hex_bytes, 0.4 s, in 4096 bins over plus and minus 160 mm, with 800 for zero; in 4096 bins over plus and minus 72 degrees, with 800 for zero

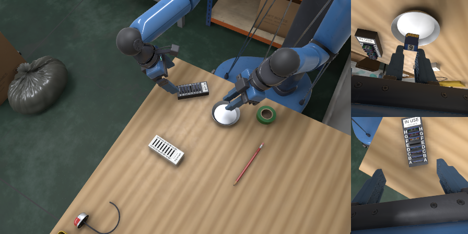R -50 789 525, 45 89 6, 15 -1 -99, 94. L 137 802 430, -55 83 -8, 15 1 -99, 24. Camera 876, -4 90 43, 100 5 0

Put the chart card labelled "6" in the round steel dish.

7FD7DB7B480580A8030058458337FD7FD812806C4C
